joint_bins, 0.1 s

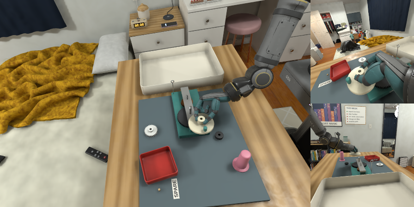R joints 25 37 39 124 16 -39 36, 561 127 118, 51 64 -57, 77 -64 -3, 7, tips 13 26 104, 14 53 105, 5 38 52. Torso joints 544. Base. Camera 669 484 634, 6 -66 -75, -99 7 -14

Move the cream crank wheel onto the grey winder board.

122 139 129 124 127 124 125 0 128 128 128 128 128 128 128 128 128 128 128 128 128
